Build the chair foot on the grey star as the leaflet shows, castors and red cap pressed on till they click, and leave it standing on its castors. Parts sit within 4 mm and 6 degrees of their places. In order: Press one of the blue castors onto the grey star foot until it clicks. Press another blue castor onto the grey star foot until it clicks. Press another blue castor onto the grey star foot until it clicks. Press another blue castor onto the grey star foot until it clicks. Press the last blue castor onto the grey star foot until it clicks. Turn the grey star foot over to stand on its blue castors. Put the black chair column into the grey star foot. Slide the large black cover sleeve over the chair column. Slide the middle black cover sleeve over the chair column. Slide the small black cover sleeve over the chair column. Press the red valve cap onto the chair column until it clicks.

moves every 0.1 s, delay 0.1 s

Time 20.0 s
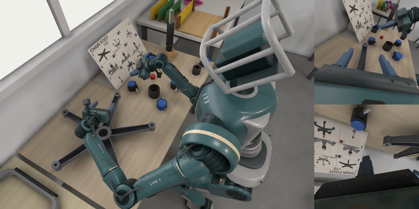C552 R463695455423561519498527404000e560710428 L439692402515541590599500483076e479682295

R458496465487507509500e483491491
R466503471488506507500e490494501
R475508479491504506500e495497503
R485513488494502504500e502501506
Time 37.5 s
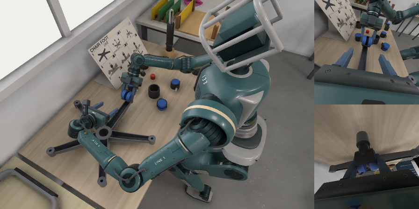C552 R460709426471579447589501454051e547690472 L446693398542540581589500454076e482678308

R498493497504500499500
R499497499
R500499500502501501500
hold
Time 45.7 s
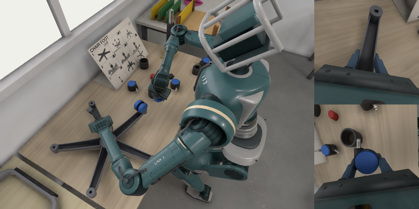C552 R503712429491593535587524456057e531645481 L427728397471576558589500545041e484676303

R485489498497509517500 L524500502499518501500
R485489497497508517500 L523500504499519501500
R486490497497508517500 L522500504499519501500
R485490497496508517500 L522500504499519501500
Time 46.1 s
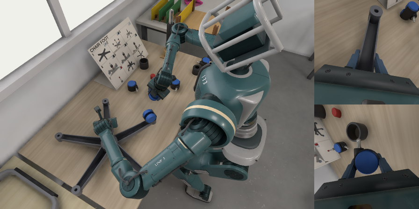C552 R497707428473591533572542444057e532644482 L438727398489576563598499518041e484675300

R485491498495508517500 L522500504500519501500
R486491498494508517500 L523500504500519501500
R486491497493508517500 L523501504500520501500
R486491497493507517500 L524501504500520501500
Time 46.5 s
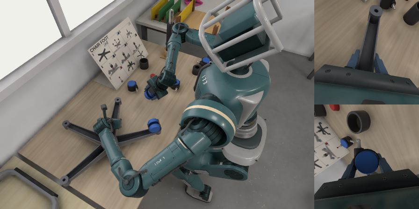C552 R491703427456584530553552433057e533644483 L447727400508577564599499490041e484675301

R486491497493507517500 L524501504500519502500
R486491497492507516500 L524501503500517502500
R486492497491506516500e503504503 L522500503500515501500
R486492497491505516500 L517500502500511500500
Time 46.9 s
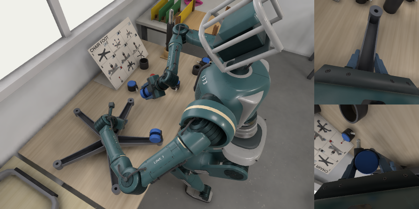C552 R485699426440575526532553422057e534646484 L457728401525577559592500461041e483676304

R486492496490505516500 L510500502500506500500
R486492497489505516500 L504501501500501500535
R486492497489505516500 L500500501502499500500
R487493496489504515500 L500500501504499499500
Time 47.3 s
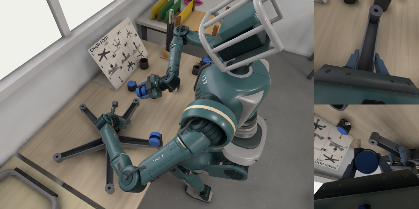C552 R479696424426563521515546413057e536649486 L461727401530576557588500453049e482677306

R487493496489504515500e504510504 L499497501506499497500
R487493497488503515500e505511503 L500493501508499495500
R487494497488502515500e506513503 L500483500510500495500
R487496497488502514500e506514503 L500472499512500494500
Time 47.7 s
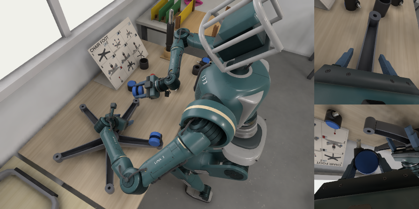C552 R473693423415549516501532405057e538654487 L461725402533569564589500454076e484678304

R490502497490502512500e505515501 L498461496512500494500
R493508498492501509500 L496455491512500494500
R496512499495500505500 L493453486512500494500
R498513500 L492455483511500494500
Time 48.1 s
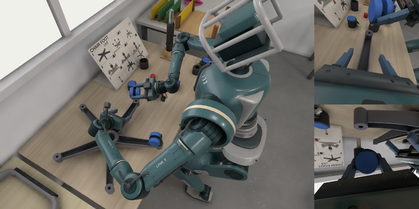C552 R469695422408538512495519402057e540660488 L460709399538554575589500454076e485676300

R500509499 L492462484510501495500
R500504500500500500500 L493470486508501496500
L496483492
hold
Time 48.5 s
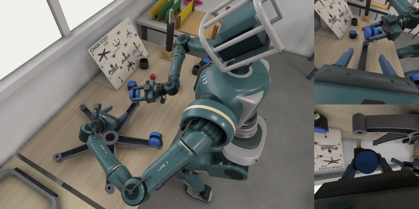C552 R469698422408537511495518402057e541663487 L457694393542541581589501454076e486673295

L500499500500500499500
hold
hold
hold
R500502499
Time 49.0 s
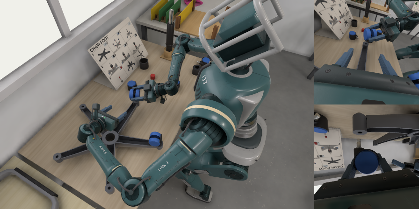C552 R469698422408537511495518402057e541663488 L456693393542541581589500454076e486672295

R500505497
R500508496501499500500
R500509497501498500500
R500510498
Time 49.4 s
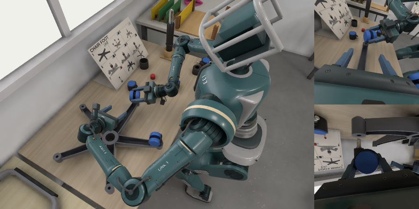C552 R469700421408537511496519402057e540665487 L456693393542541581589500454076e486672295

R500510499e500503499
R500511500e500504498
R501513501499500500500e502506499
R502515503497500502500e506509502
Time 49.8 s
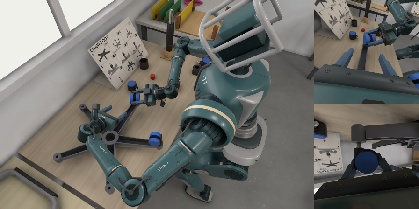C552 R469705421408537510497519402057e541666486 L456694393542541581589500454076e486672295

R503515505495500503500e510510505
R504516507493500503500e513512507
R504516507492500504500e514512507
R504516507492500504500e514513506
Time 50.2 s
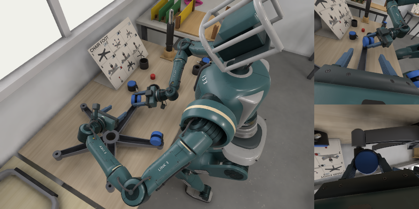C552 R470711423406534507496510401057e544670488 L456694393542541581589500454076e486672295

R503515506493500504500e512511504
R502514503495500503500
R501512501497500501500
R500508499
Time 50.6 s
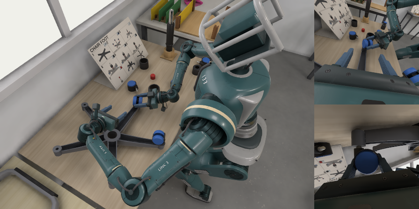C552 R471717425404529505496502400057e549675489 L456693393542541581589500454076e486672295

R500506499499500499500
hold
R500504499
R500500498500499497500
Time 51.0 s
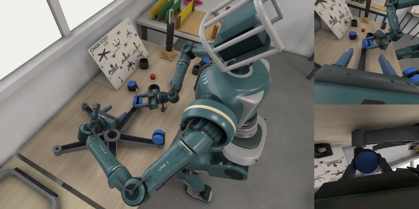C552 R471717425404528505495501400057e550676489 L457693393542541581589500454076e486672295

R499494497502499496500
R498486495505500495500
R496481493507500495500e485484496
R495480492508499495500e483483494 L500500500
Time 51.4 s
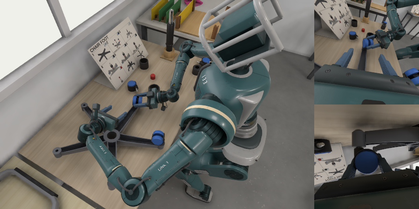C552 R471714424406533507495508400057e548674489 L456694393542541581589500454076e486672295

R495481491508499496500e484484493
R496483492506499497500
R496485493504499498500
R498490496502499500500
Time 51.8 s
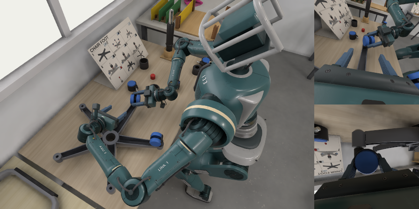C552 R469707421408538511496520402057e541668486 L456694393542541581589500454076e486672295

hold
R500498499
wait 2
R500500500 L498500500499498500500
R501501500498499501500 L496501501497496500500
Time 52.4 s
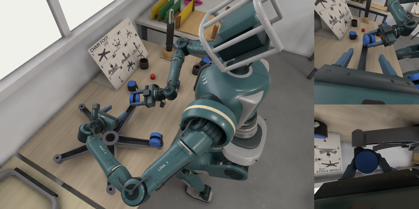C552 R469705420408538512496522402057e540667485 L456694393542541581589500454076e486672295

R501503501497499501500 L492502501494492500500
R501503501498499501520 L488503501492489499500
R501503500 L485503500490486499500
R502503501499500501500 L484505500490484499500
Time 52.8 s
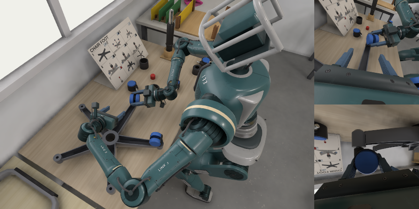C552 R469706420408538511496520402060e540667485 L453694393534547582593496464076e486670294

L484506501490484499500
R502499501 L484506501490484499500
R505493499 L483507500491483499500
R509485499e500493504 L484507500491483499500
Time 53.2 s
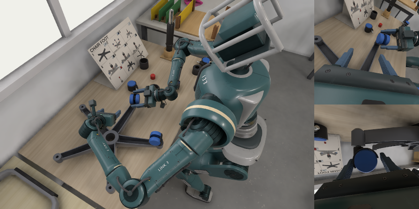C552 R469707421408537511496519402077e541668486 L447697393516559579599491487076e486667292

R515477498e499488506 L484508499491483499500
R519471498e499487506 L484508499492482500500
R519471498e500489506 L483509499493481500500
R516476498498501500500e500492504 L483509500494482500500
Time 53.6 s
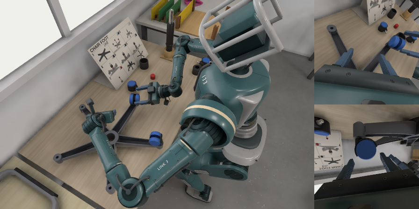C552 R475698420408537510497519402077e541664488 L440700393498568573599490513076e485664292

R509487498488505501500e504506502 L483509500495482500500
R503496499476510503500e509520500 L484510499495481501500
R500500500463515505500e515531500 L484510499495481501500
R500500499456518506500 L484511499496482501500
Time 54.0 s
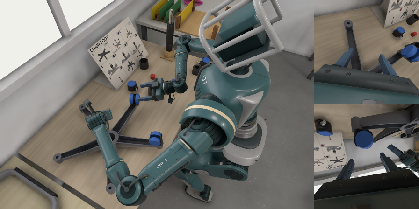C552 R479692419408538510489502401077e543666489 L433704393479574564592493539076e484664293

R500500499452519506500e520539494 L483511498496481502500
R500500499451520507500 L485512498497482502500
R500500500451520507500e522537488 L487510499498484502500
R500500499451520507500 L489509499498487501500
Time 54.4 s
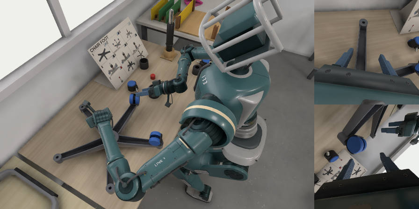C552 R479691419408537510467439428077e551682486 L426709392461576552578498562076e482666297

R500499499451520507500e521533483 L494505499499493501500
R500500499452519506500 L498502499
R500499498457517506500e528537470
R501500499464514504500e533540461
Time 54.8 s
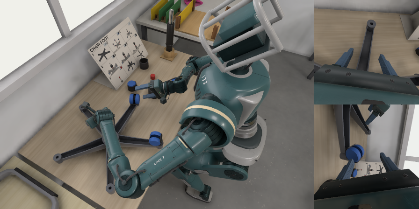C552 R479691419408537510462408496077e560696479 L423711392454577546571500571076e482668299

R504501504473510501500e533532466
R508502509479506498500e530522478
R515504518483501494500e531514491
R521507526486497489500e533510498
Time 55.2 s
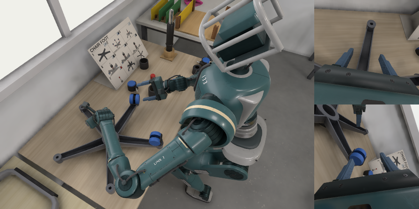C552 R481692421409540508466415541077e573710466 L423711392454576546571500571076e482668299

R523509533490493486500e530502511
R523511536493491485500e524493527
R525513539494490484500e523485539
R528514538494490483500
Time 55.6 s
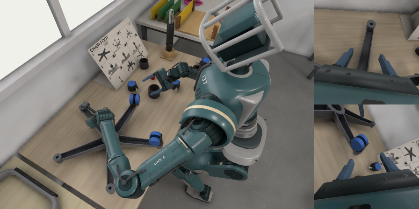C552 R490696435418557493448431551077e585711470 L423711392454576546571500571076e482668299

R533514535493491483500
R538515532491492483500
R543516531491492483500
R544517529491492483500e540474525
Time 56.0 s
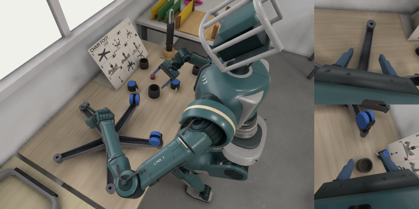C552 R503702450435572477428451549077e598703485 L423711392455576546571500571076e482668299

R542518530492492482500e536470526
R539518533493492482500
R537519535493492482500
R535519534493492483500
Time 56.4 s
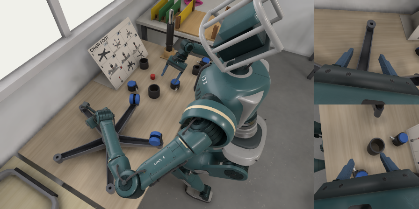C552 R520709463457582462414476544077e613692495 L423711392455576546571500571076e482668299

R529517529494493486500
R523514524495495488500
R513509514497497493500
hold
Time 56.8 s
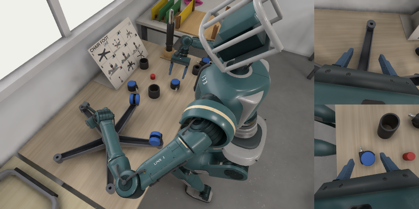C552 R533716476479584451407498536077e618685499 L423711392455576546571500571076e482668299

hold
R500500499
hold
R500500500
